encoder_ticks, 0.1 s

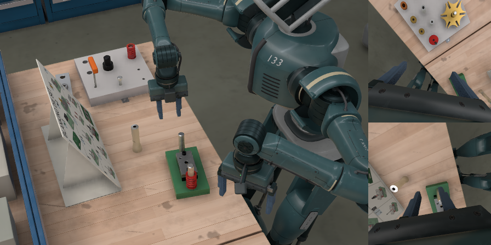R joints 98 37 -96 119 -84 86 0, 373 -108 148, 0 1 -100, -99 16 0, 44. L joints 99 82 -77 120 -76 108 -98, 338 360 243, -1 -2 -100, 66 -75 1, 110. Torso joints 425. Base. Camera 769 1204 1343, -24 -70 -67, -94 34 -3
3165,2475,957,3400,1087,3022,2050,44,3179,2983,1167,3419,1179,3272,932,110,425,0,0,2048

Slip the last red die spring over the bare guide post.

3165,2593,955,3439,1081,3037,1972,44,3179,2983,1167,3419,1179,3272,932,110,425,0,0,2048
